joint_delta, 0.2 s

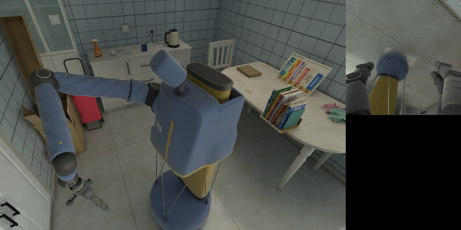R joints 112 17 -115 115 -67 24 -103, 589 5 793, -21 -5 -98, 30 -95 -2, 150, tips 0 -87 177, 15 86 178, -15 85 178. Torso joints 513. Base. Camera 528 607 1754, -44 -63 -64, -82 57 1

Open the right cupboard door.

R506501502501498506501499t500500500i500500500m500500500 T480 B500500500
